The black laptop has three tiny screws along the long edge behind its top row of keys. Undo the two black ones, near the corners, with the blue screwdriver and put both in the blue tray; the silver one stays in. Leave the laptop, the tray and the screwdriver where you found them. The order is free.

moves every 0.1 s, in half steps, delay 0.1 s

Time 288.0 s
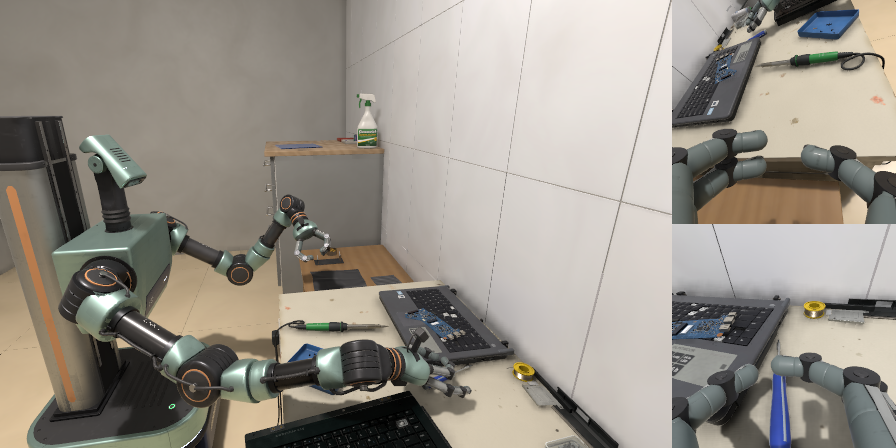C518 R561628409584539538539506408044t500470638i512498631m488564646e436626401 L488614523542558430411540479026t500522630i512479631m488479630e412640556

R494474525516534514500m500507499
R495476526516532514500m500507499
R495482526516532514500m500507499
R492486526516532514500m500507499
R492490526516532514500m500507498
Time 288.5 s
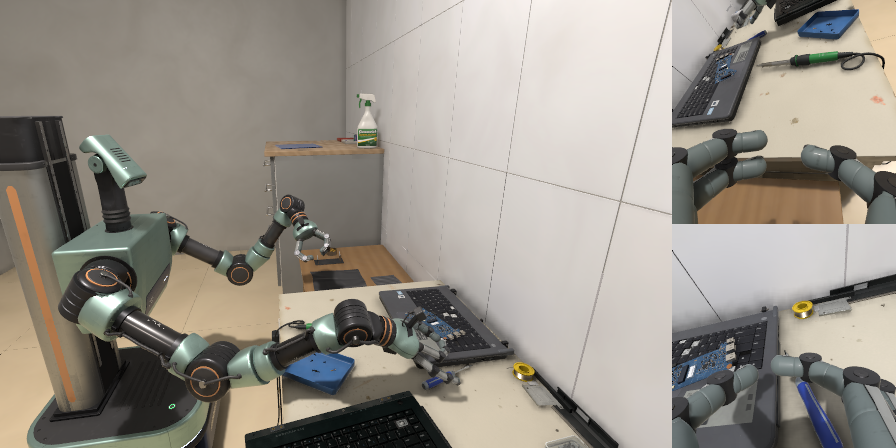C518 R560623416587546518508523403050t500470638i512498631m488575645e437629409 L488614523542558430411540479026t500522630i512479631m488479630e412640556

R493494523514532515500m500507498
R495496522514534515500m500507498
R494498518516532514500
R495500515516532514500
R497502511516532514500
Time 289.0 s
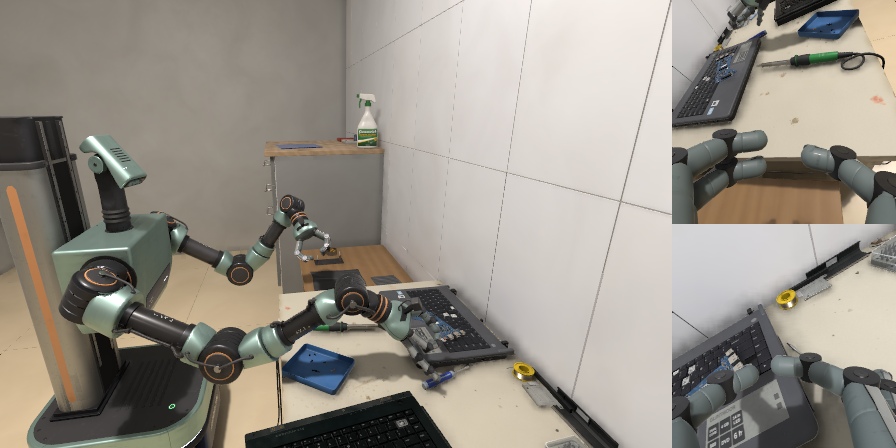C518 R559623421583556500476536410055t500470638i512498631m488585642e440626420 L488614523542558430411540479026t500522630i512479631m488479630e412640555

R499502510512526512500m500499500
hold
hold
hold
hold
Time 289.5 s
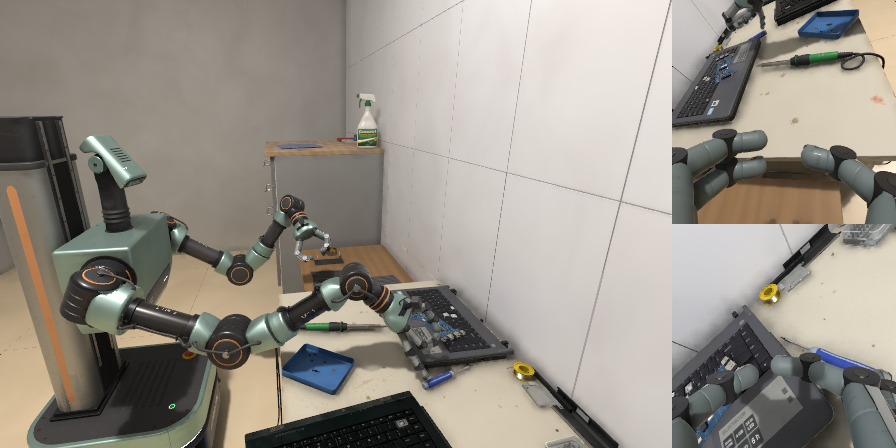C518 R559623422579561492461540417054t500470638i512498631m488584642e442623423 L488614523542558430411540479026t500522630i512479631m488479630e412640556

hold
R499498498
hold
R499498498
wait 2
R501488525503490498500
R502480546510482496500
R496484540514478496500
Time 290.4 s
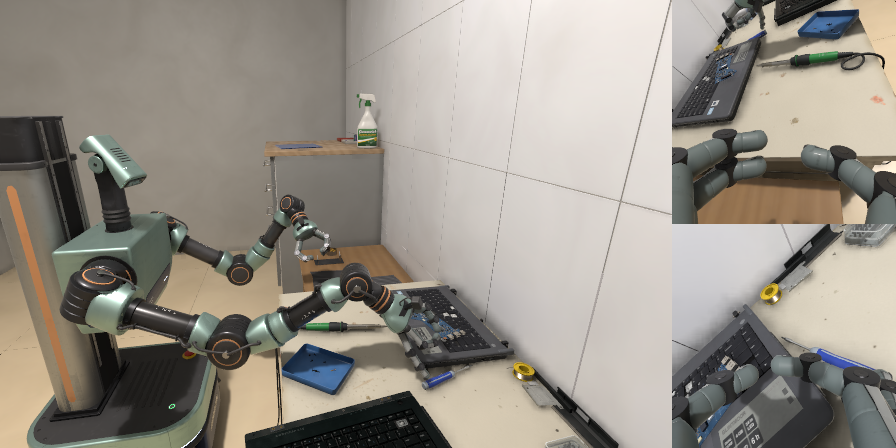C518 R559623423579561495463540416054t500470638i512498631m488584642e442622423 L488614523542558430411540479026t500522630i512479631m488479630e412640556

R490496522514478496500
R488510507514482496500
R490516499512488497500
R494518494
R500518496503496501500
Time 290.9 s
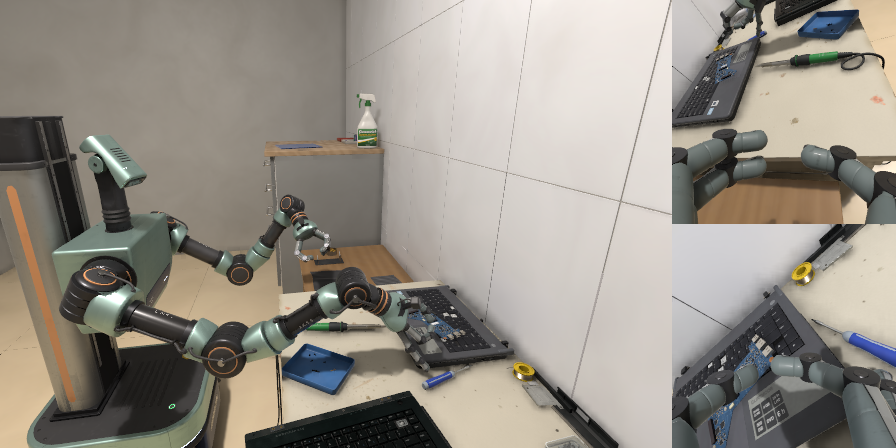C518 R558624429580558516479552417054t500470638i512498631m488584642e440627418 L488614523542558430411540479026t500522630i512479631m488479630e412640556

R504512491502498499500
R507502484502502499500
R510496478503506498500
R514494473505510497500m500501499
R518494468505512497500
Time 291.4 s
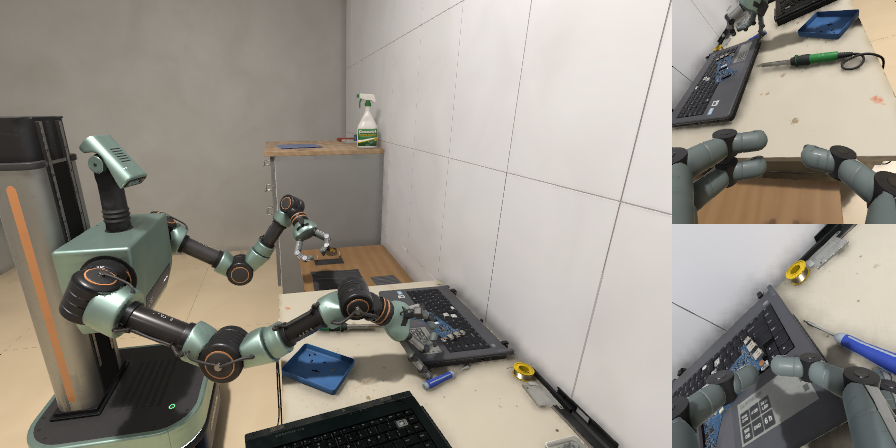C518 R560626425581556516478554419054t500470638i512498631m488584642e440626416 L488614523542558430411540479026t500522630i512479631m488479630e412640556

R520494464507514496500m500502499
R522494463507514496500m500503499
R525494464506516494500m500502499
R527494467507516493500
R526494470508514490500m500500499
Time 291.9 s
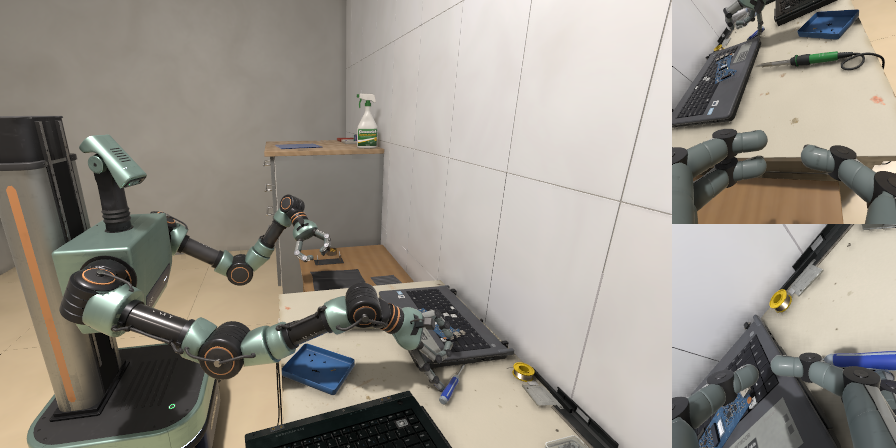C518 R565625416584553509471559425055t500470638i512498631m488586641e442621415 L488614523542558430411540479026t500522630i512479631m488479630e412640556

R524494471509510488500m500499500
R522494475508506486500
R520494476507504484500
R520494479507504484500
R518494484508502486500m500501500
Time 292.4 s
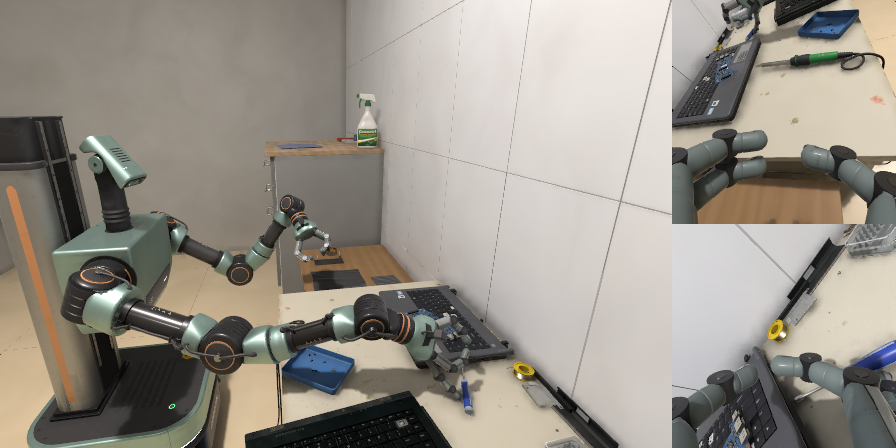C518 R573623408591542505472568432054t500470638i512498631m488584642e443617412 L488614523542558430411540479026t500522630i512479631m488479630e412640556

R516494488506502487500m500500501
R513494490504502488500m500499502
R512496493504500488500m500500501
R510496494504500491500m500501500
R504496495503502493500m500502498
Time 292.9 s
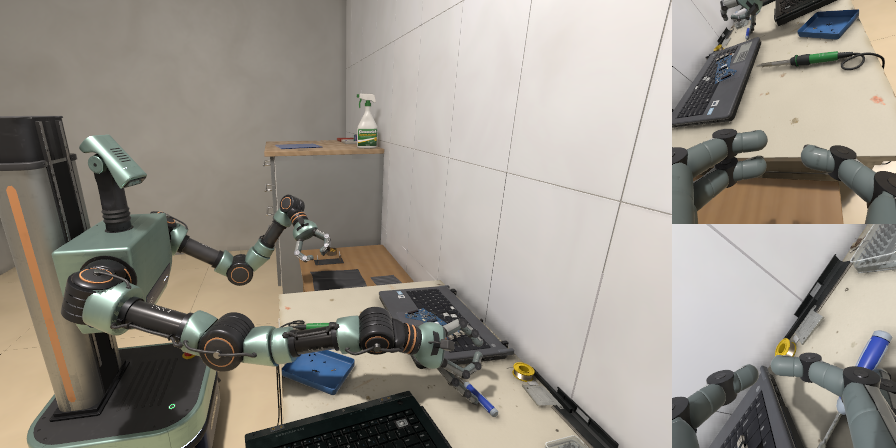C518 R577622405595532505479573436054t500470638i512498631m488583643e443614412 L488614523542558430411540479026t500522630i512479631m488479630e412640556

R501496497m500507495
Rm500507494
R498498501m500507494
Rm500506495
Rm500505497
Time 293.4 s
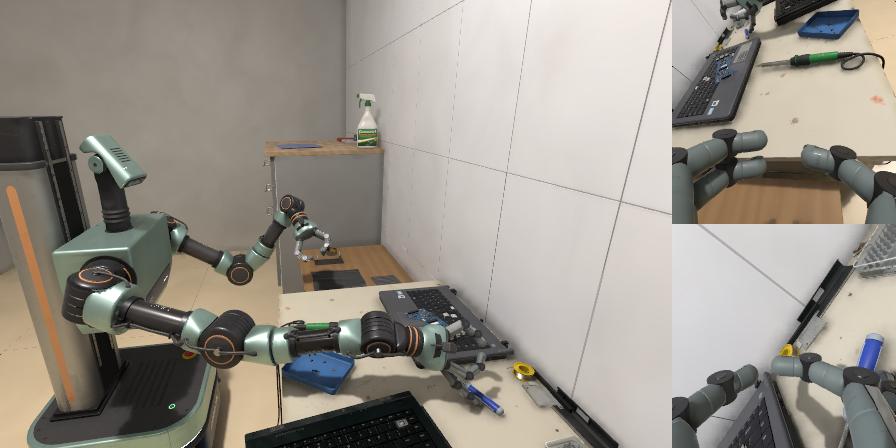C518 R578622404596529505480575437055t500470638i512498631m488586640e444613412 L488614523542558430411540479026t500522630i512479631m488479630e412640556

Rm500503499
R489498505500498500500m500498503
R479498511m500493505
R476498517499496498500m500493505
R480496524m500493504
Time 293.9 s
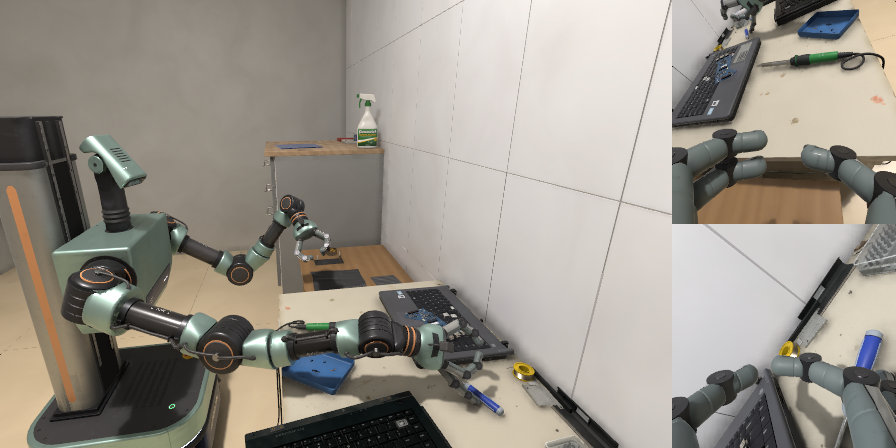C518 R576622405595529505481575436054t500470638i512498631m488584642e442617411 L488614523542558430411540479026t500522630i512479631m488479630e412640556

R487494525497498499500m500501500
R496496524497496499500m500504498
R506498517m500505497
R512496512
R512496509m500502498
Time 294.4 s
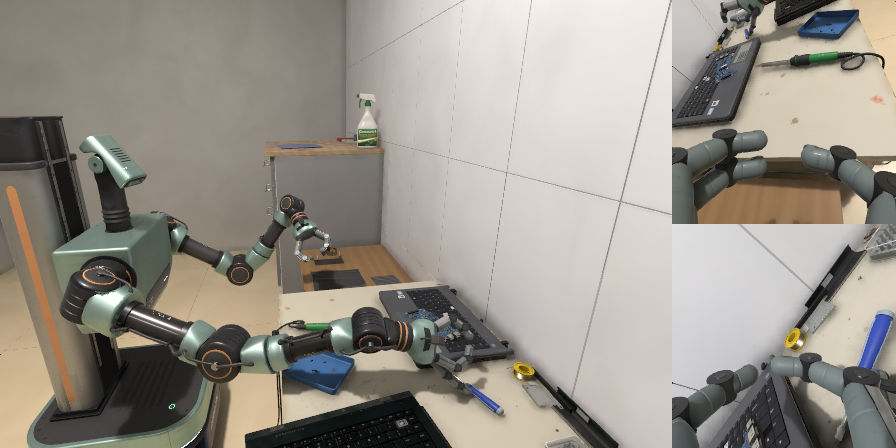C518 R575622411595529508483574434054t500470638i512498631m488583643e442620413 L488614523542558430411540479026t500522630i512479631m488479630e412640556

R513496506m500501499
R510498505
R508496505
R506496506
R505496504
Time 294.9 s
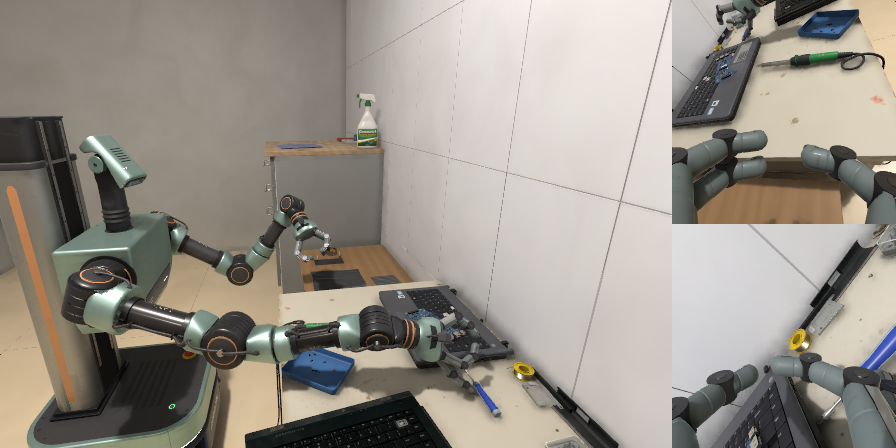C518 R579622413595529508483574434054t500470638i512498631m488584642e444614415 L488614523542558430411540479026t500522630i512479631m488479630e412640556

hold
hold
hold
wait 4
R496496500 L498496501
R496490500e501490502 L498492501e500494500
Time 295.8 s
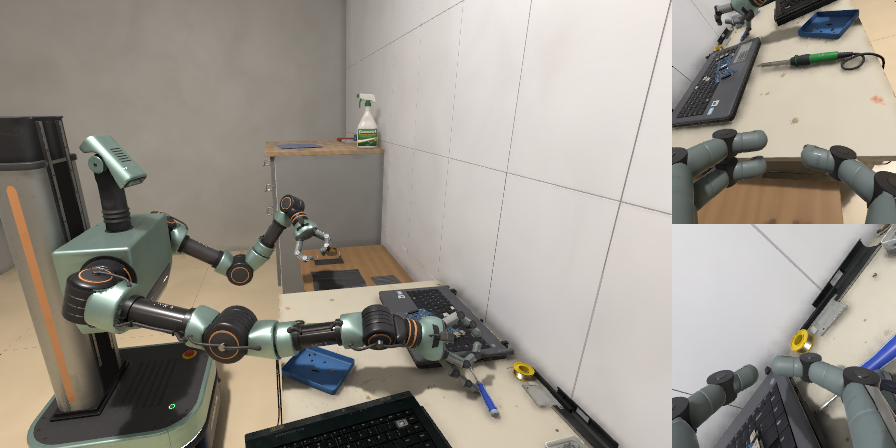C518 R579622413595529508483574434054t500470638i512498631m488584642e444612415 L488614523542558430411540479026t500522630i512479631m488479630e412640556

R498484501e501480502 L498484501e500486500
R497474502e501472502 L497478499e500480500
R497472502e501470502 L497472499e500474500
R496464500e501462502 L500464500e500466500
R496458500e501458502 L500458500e500460500
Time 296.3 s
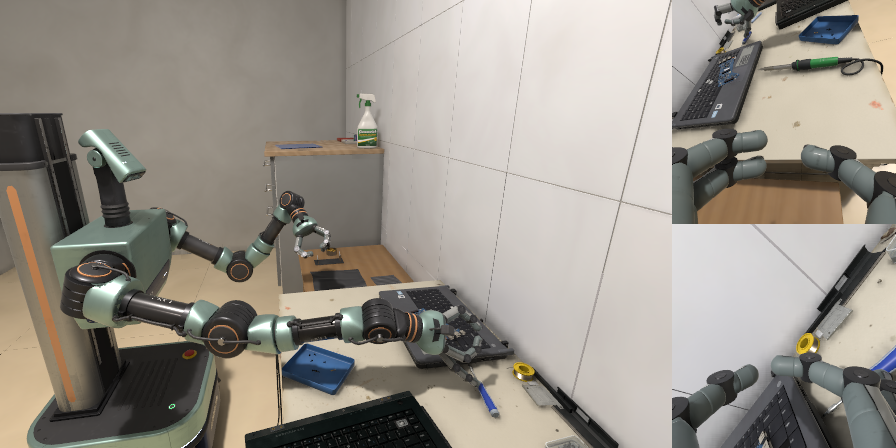C518 R579617413595529508483574434054t500470638i512498631m488584642e444608415 L488609523542558430411540479026t500522630i512479631m488479630e412635556

R496450500e501452502 L498452501e502454499
R497446499e501448502 L497448499e503452501
R497444499e503448501 L498444501e506450501
R496446500e501452502 L498448501e504454500
R496452500e501454502 L498454501e500456500
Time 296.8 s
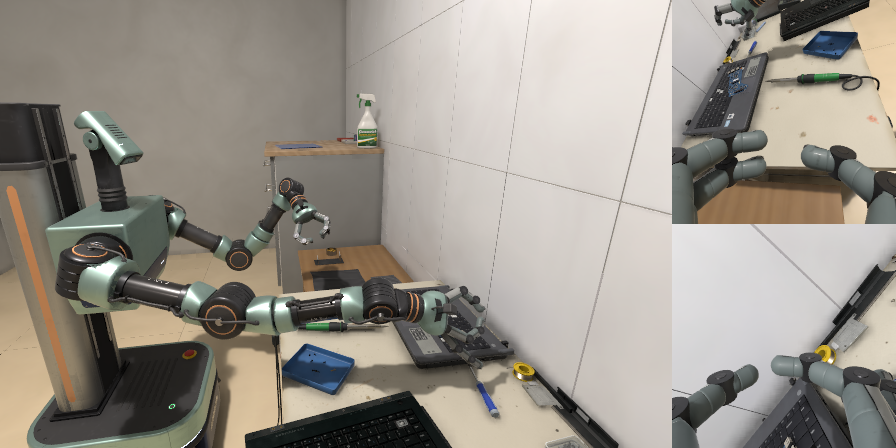C518 R579605413595529508483574434054t500470638i512498631m488584642e444596415 L488597523542558430411540479026t500522630i512479631m488479630e413623556

R497454502e501452502 L498456501e500458500
R497454502e501452502 L500456500e500456500
R497452502e501452502 L498456501e500456500
R496454500e501452502 L497456499e500458500
R496452500e501450502 L497452499e502456499
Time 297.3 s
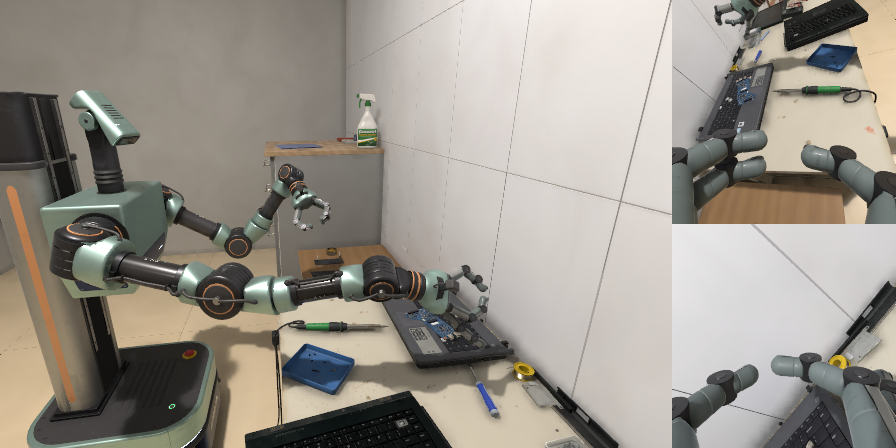C518 R579592413595529508483574434054t500470638i512498631m488584642e444582415 L488584523542558430411540479026t500522630i512479631m488479630e413609556

R496452500e501450502 L497452499e502454499
R496450500e501450502 L498452501e502454499
R496454500e501450502 L498456501e500456500
R496452500e501448502 L498454501e500454500
R496452500e501448502 L498452501e500454500
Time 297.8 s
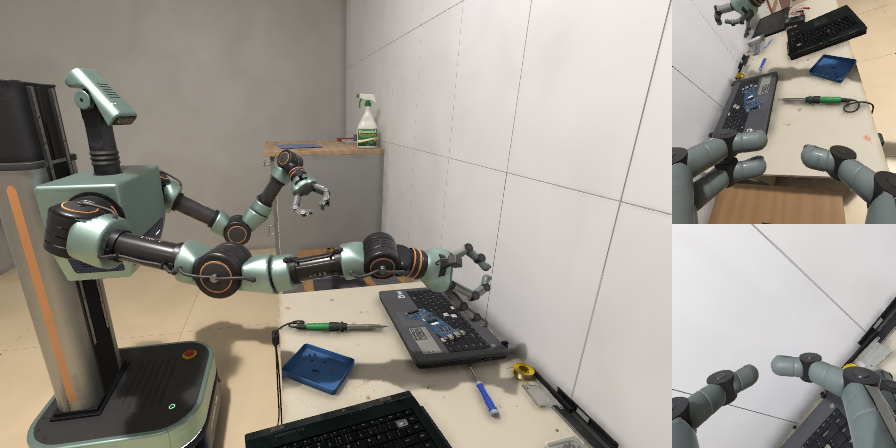C518 R579579413595529508483574434054t500470638i512498631m488584642e444570415 L488571523542558430410540479026t500522630i512479631m488479630e413597556

R496450500e502448503 L498450501e503452501
R496448500e502448503 L498450501e502452499
R496454500e501450502 L497456499e500456500
R497454502e502448503 L498454501e500456500
R496452500e502450503 L498454501e502456499
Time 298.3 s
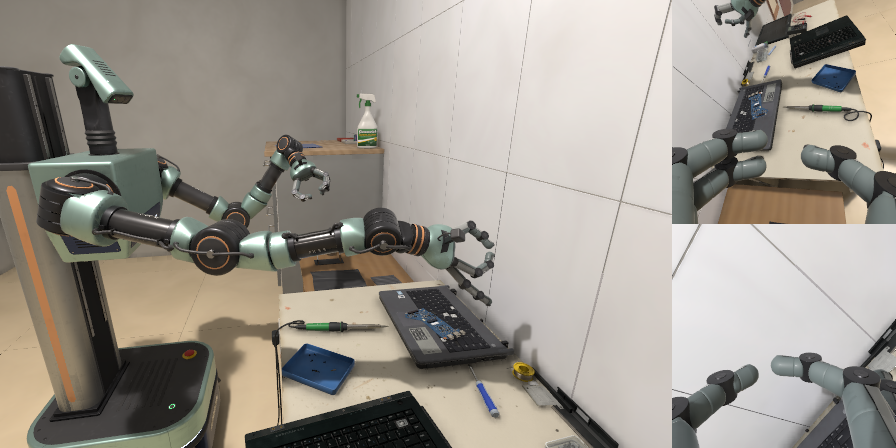C518 R579568413595529508483574434054t500470638i512498631m488584642e444560415 L488560523542558430411540479026t500522630i512479631m488479630e413587556

R496450500e501450502 L498452501e503454501
R496454500e501450502 L497454499e502456499
R496454500e502450503 L497456499e500456500
R497450502e502450503 L498454501e502454499
R497454502e501452502 L498454501e502456499
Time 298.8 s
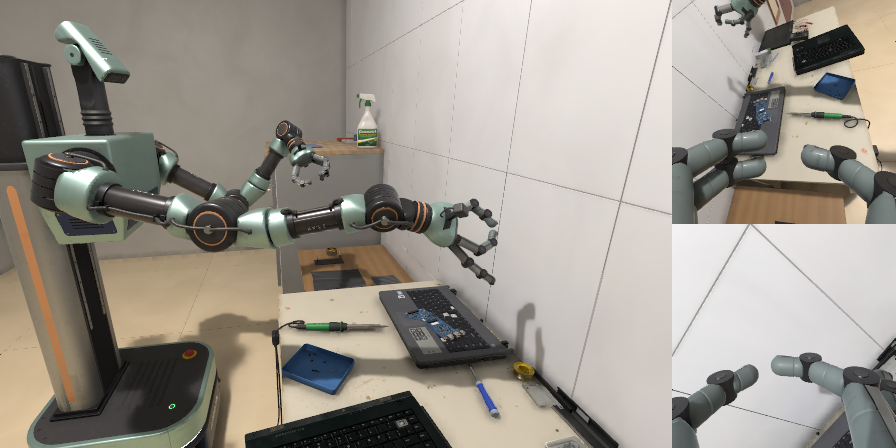C518 R579556413595529508483574434054t500470638i512498631m488584642e444548415 L488548523542558430410539479026t500522630i512479631m488479630e413575556

R494458501e501454502 L498458501e500458500
R496456500e501454502 L497458499e500458500
R496454500e501452502 L497456499e500458500
R494456501e501454502 L497456499e500458500
R494452501e501450502 L498454501e502454499
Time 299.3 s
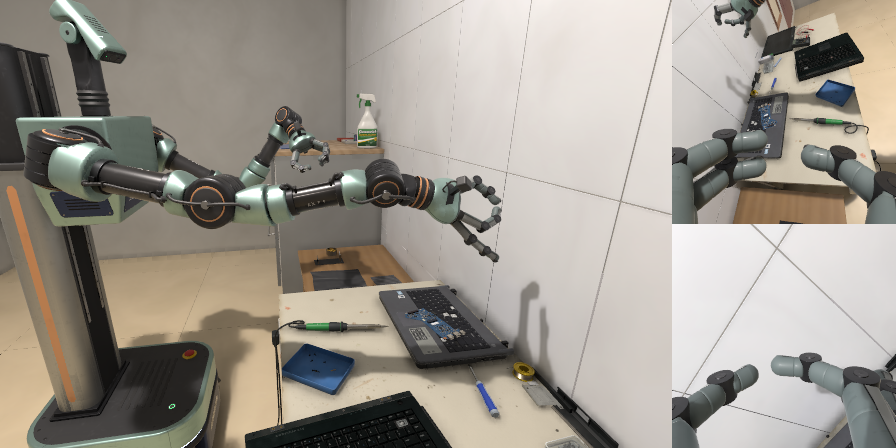C518 R579544413595529508483574434054t500470638i512498631m488584642e444535415 L488536523542558430411540479026t500522630i512479631m488479630e413561556

R496450500e502446503 L498452501e503452501
R496452500e502448503 L498452501e503454501
R496454500e501450502 L498456501e500456500
R496460500e501452502 L498462501e497460499
R496466500e501456502 L497468499e494464499
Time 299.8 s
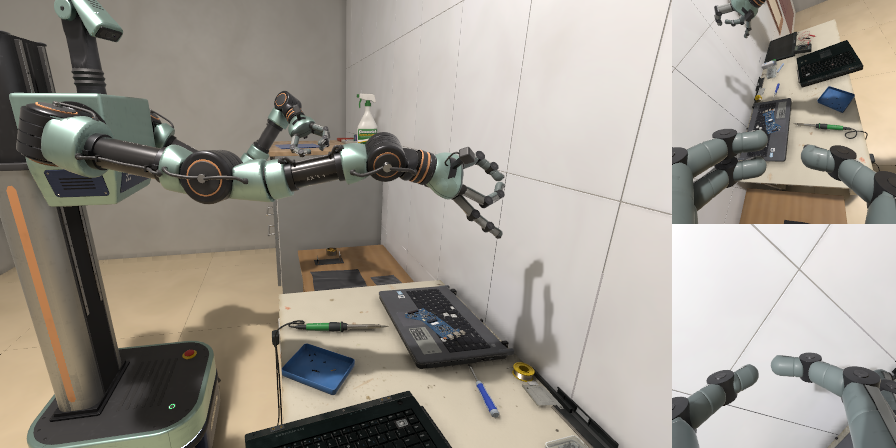C518 R580532413595529508483574434054t500470638i512498631m488584642e444522415 L488524523542558430411540479026t500522630i512479631m488479630e413549556

R494474501e501464502 L497472499e497472499
R494480501e501476502 L497480499e500480500
R496486500 L498486501
hold
hold
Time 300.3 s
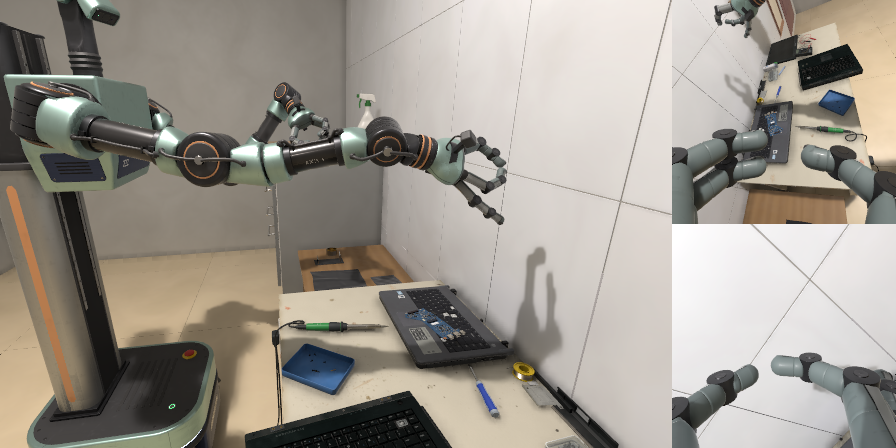C518 R579527413595529508483574434054t500470638i512498631m488584642e444518415 L488519523542558430411540479026t500522630i512479631m488479630e412545555

hold
R476538472498506508500
R457582442495510515500
R444602429493510516500 L497498499
R439594432493510516500
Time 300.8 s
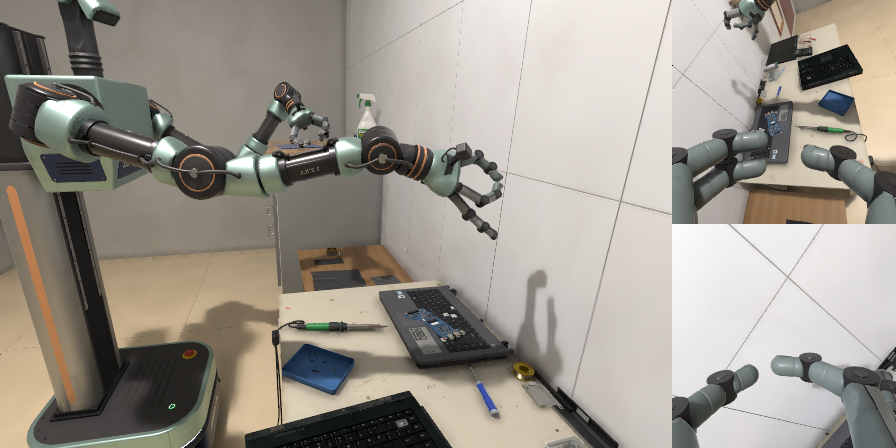C518 R574539405593536503475571434054t500470638i512498631m488584642e439531410 L488519523542558430411540479026t500522630i512479631m488479630e412545556

R429590438493510516500
R424584441492508514500
R418584443491508515500
R414580447491506515500
R408580453491506515500
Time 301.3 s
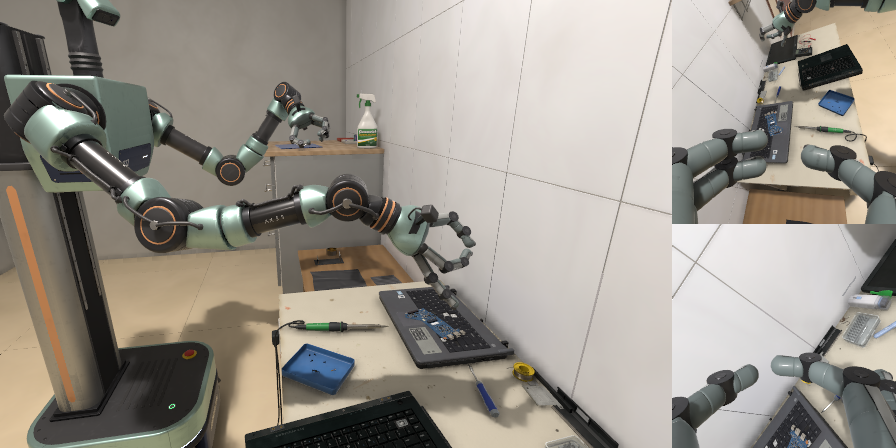C518 R556561390588547493461562432054t500470638i512498631m488584642e426547401 L488519523542558430411540479026t500522630i512479631m488479630e412545556

R407576459490504513500
R400576463489504516500
R398572469489502516500
R397572474490502513500
R396574480490500513500
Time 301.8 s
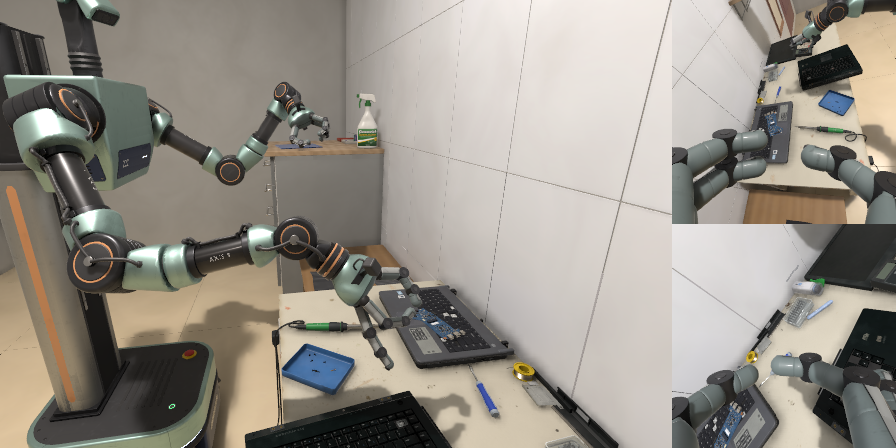C518 R530583379580558485451549428054t500470638i512498631m488584642e404559387 L488519523542558430411540479026t500522630i512479631m488479630e412545556

R390574485491498515500
R392568492491498515500
R387570497491498515500
R388568501491496515500
R384568506491494515500
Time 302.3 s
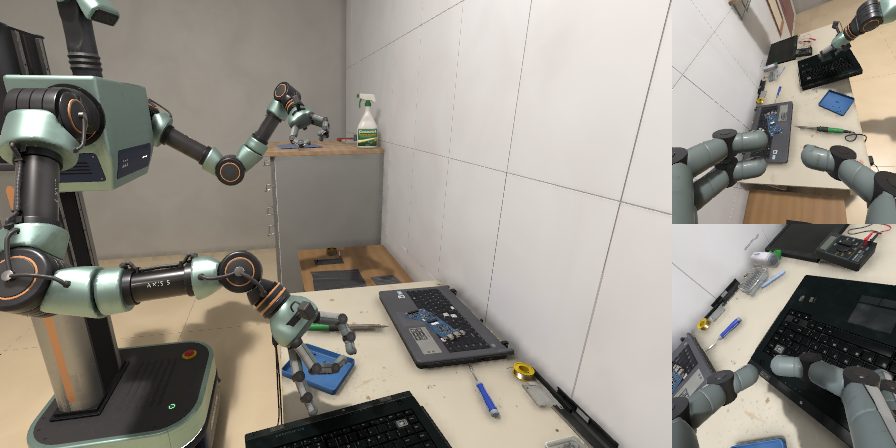C518 R498605376571568480445534423054t500470638i512498631m488584642e376560373 L488519523542558430411540479026t500522630i512479631m488479630e412545556

R387562511492494514500
R401552514496496512500
R418540515497496511500
R437530513499496510500
R456522508498496508500
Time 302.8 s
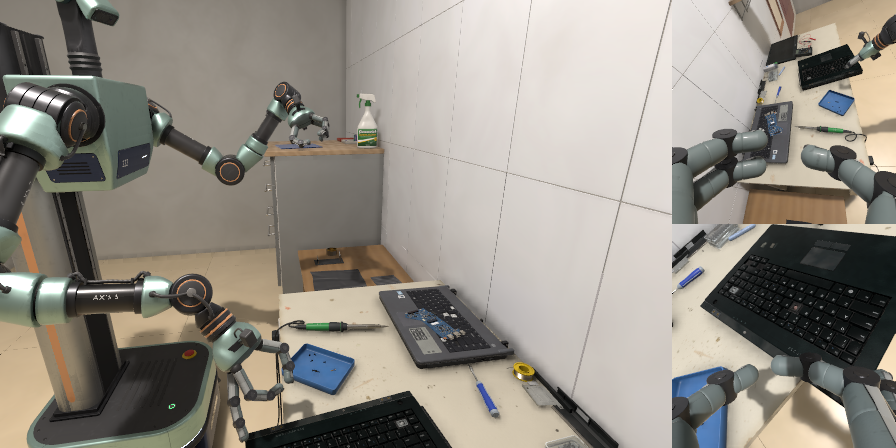C518 R473619379564574479446524420054t500470638i512498631m488584642e361558370 L488519523542558430411540479026t500522630i512479631m488479630e412545556

R477510505
R489502502
hold
hold
hold
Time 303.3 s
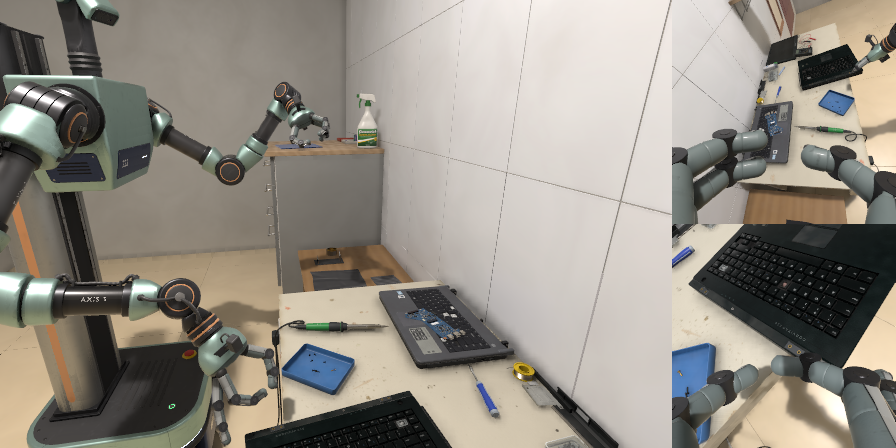C518 R467622380562576480446522418054t500470638i512498631m488584642e358557369 L488519523542558430411540479026t500522630i512479631m488479630e412545556

hold
hold
R501498502
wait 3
R500514500
R500532500501500497500
R504536502
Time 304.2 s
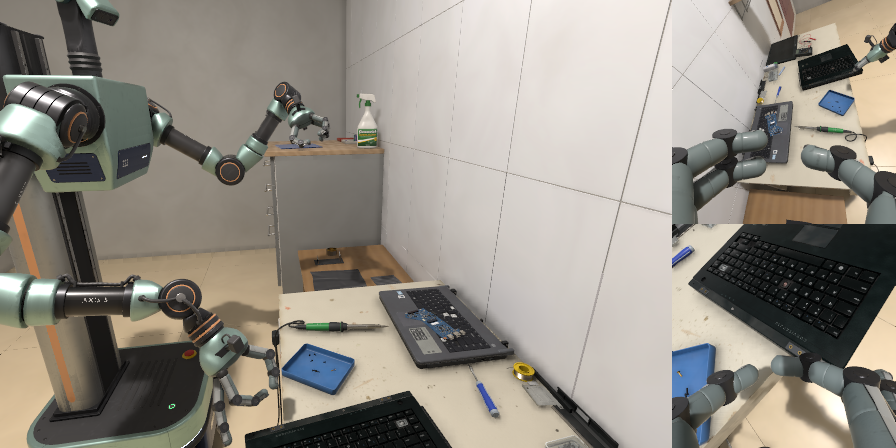C518 R468625380562576480446522419054t500470638i512498631m488584642e357560373 L488519523542558430411540479026t500522630i512479631m488479630e412545556

R508528502
R515516505
R519508507
R520502509
R521498511
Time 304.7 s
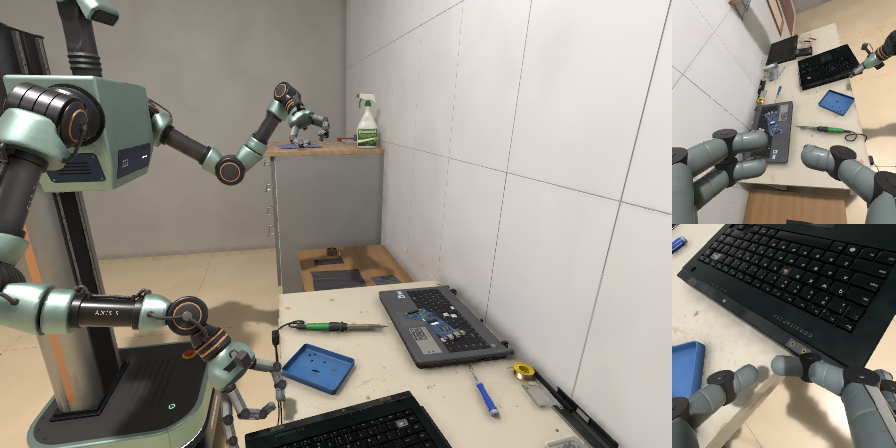C518 R471631381563575480447523419054t500470638i512498631m488584642e359564378 L488519523542558430411540479026t500522630i512479631m488479630e412545556

R525496513
R528496515
R535496518m500491505
R540494520m500486508
R540494520
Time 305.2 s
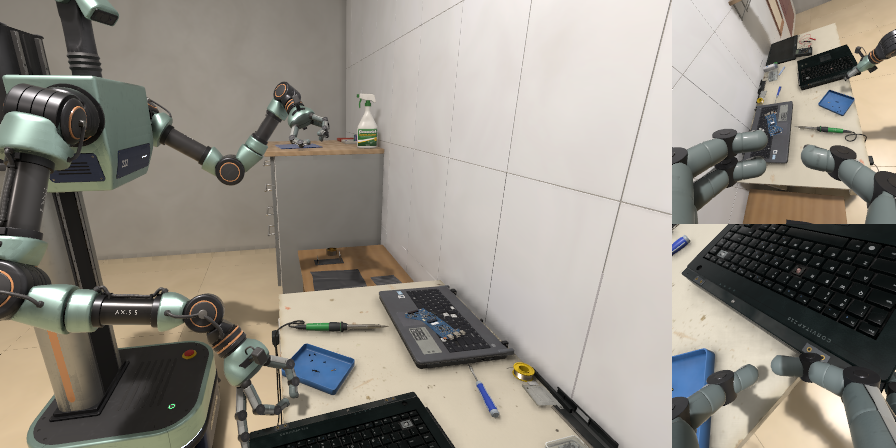C518 R477631384562576479446522419058t500470638i512498631m488592637e365569384 L488519523542558430411540479026t500522630i512479631m488479630e412545555

R539494521
R538496519
R535496518m500490505
R535496518m500489505
R532496518
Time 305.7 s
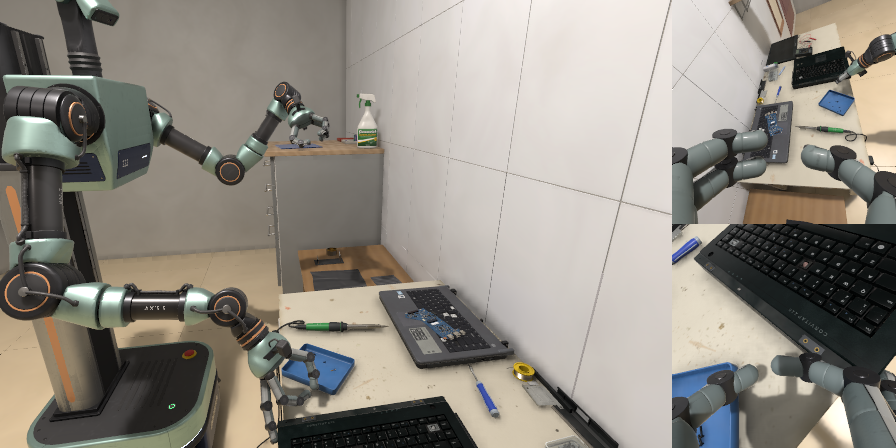C518 R487631389562576479446522419055t500470638i512498631m488586641e373572392 L488519523542558430411540479026t500522630i512479631m488479630e412545556

R527496514m500489505
R523496511m500490505
R517496508
R511496507
R502494503
